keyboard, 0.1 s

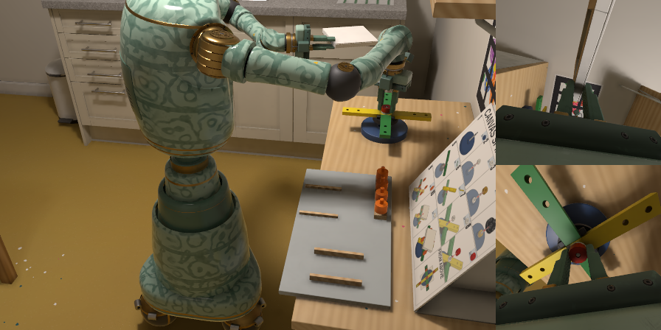R 380 783 1392, -1 100 1, 84 1 -54, 27. L 249 695 1688, 100 3 -4, 3 -100 1, 15. Base. Camera 870, -3 57 82, 100 5 0

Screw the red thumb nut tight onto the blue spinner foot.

R> z15 L> x8
